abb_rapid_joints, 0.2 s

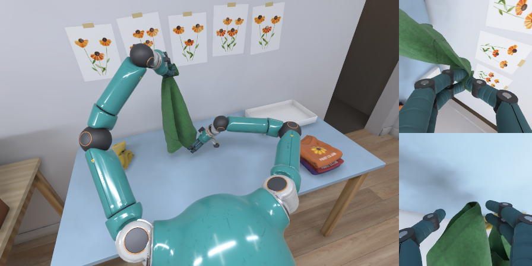R joints 110 71 -64 113 79 -57 -63, 591 -74 118, 46 46 -76, -71 71 0, 63, tips 0 -40 146, 12 39 146, -12 39 147. L joints 152 49 -56 70 -100 79 46, 618 -8 543, 76 -45 -46, 52 -1 86, 0, tips 0 6 143, 12 -6 144, -12 -6 145. Torso joints 325. Base. Camera -246 116 843, 77 -20 -60, -30 -95 -6
T_ROB_R: MoveAbsJ [109.6,71.1,-64.5,113.1,79.0,-57.4,-62.5], vmax, fine, tool0;
T_ROB_R: g_MoveTo 62.6;
T_ROB_R: Set_thumb [0.0,-40.4,145.6];
T_ROB_R: Set_index [11.5,39.1,146.3];
T_ROB_R: Set_middle [-11.5,39.5,146.6];
T_ROB_L: MoveAbsJ [152.3,49.0,-55.8,70.5,-99.8,78.8,45.7], vmax, fine, tool0;
T_ROB_L: g_MoveTo 0.0;
T_ROB_L: Set_thumb [0.0,5.8,142.8];
T_ROB_L: Set_index [11.5,-5.8,143.9];
T_ROB_L: Set_middle [-11.5,-6.2,144.7];
Set_torso [324.6];
Set_base [0.0,0.0,0.0];

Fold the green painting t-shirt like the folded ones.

T_ROB_R: MoveAbsJ [109.6,71.1,-64.4,113.1,79.0,-57.4,-62.5], vmax, fine, tool0;
T_ROB_R: g_MoveTo 53.6;
T_ROB_R: Set_thumb [0.0,-36.0,145.6];
T_ROB_R: Set_index [11.5,34.6,146.3];
T_ROB_R: Set_middle [-11.5,35.0,146.6];
T_ROB_L: Set_thumb [0.0,-19.7,125.1];
T_ROB_L: Set_index [11.5,12.6,134.2];
T_ROB_L: Set_middle [-11.5,14.7,133.4];
Set_base [0.1,0.2,0.0];
